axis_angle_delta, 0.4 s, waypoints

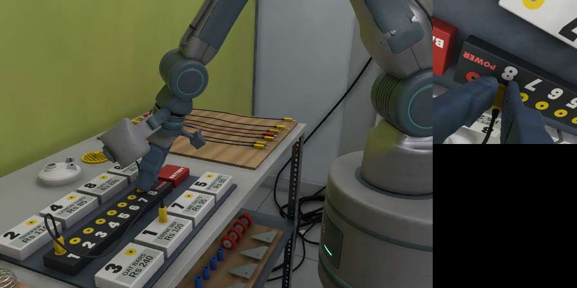R 559 15 910, 36 -6 -93, 21 98 2, 10. Base. Camera 395 750 1283, 2 -93 -36, -100 -2 0

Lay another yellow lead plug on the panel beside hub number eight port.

position: 0.0 0.0 -0.1; rotation: 0.25 0.96 0.15 0.1; gripper: 2.5
base: 0.0 0.0 0.0
